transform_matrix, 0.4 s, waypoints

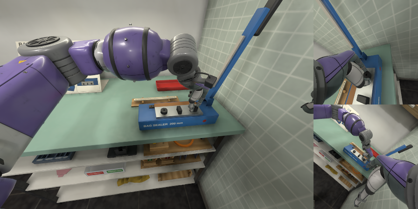R 338 -152 260, 0 0 -100, 80 60 -1, 96, tips 15 -12 123, 21 106 124, 4 106 125, -13 107 122. L 562 13 85, -1 1 -100, -88 48 1, 10, tips 14 -29 124, 16 -64 125, 7 -44 68, -10 -41 60. Base. Head 22 37. Camera 214 32 338, 74 30 -61, 37 -93 0
right matrix: -0.599 0.800 -0.005 0.338 0.801 0.599 -0.005 -0.152 -0.001 -0.007 -1.000 0.260; gripper: 0.096; thumb: 0.015 -0.012 0.123; index: 0.021 0.106 0.124; middle: 0.004 0.106 0.125; ring: -0.013 0.107 0.122
left matrix: -0.479 -0.878 -0.006 0.562 -0.878 0.479 0.005 0.013 -0.002 0.008 -1.000 0.085; gripper: 0.010; thumb: 0.014 -0.029 0.124; index: 0.016 -0.064 0.125; middle: 0.007 -0.044 0.068; ring: -0.010 -0.041 0.060
base: 0.000 0.000 0.000
head: 0.381 0.651

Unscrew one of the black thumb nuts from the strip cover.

right matrix: -0.600 0.800 -0.003 0.338 0.800 0.600 -0.005 -0.152 -0.002 -0.005 -1.000 0.261
left matrix: 0.395 -0.919 0.000 0.562 -0.919 -0.395 -0.001 0.013 0.001 0.001 -1.000 0.085; gripper: 0.000; thumb: 0.018 -0.042 0.120; index: 0.017 -0.051 0.121; middle: 0.007 -0.044 0.065; ring: -0.010 -0.042 0.057
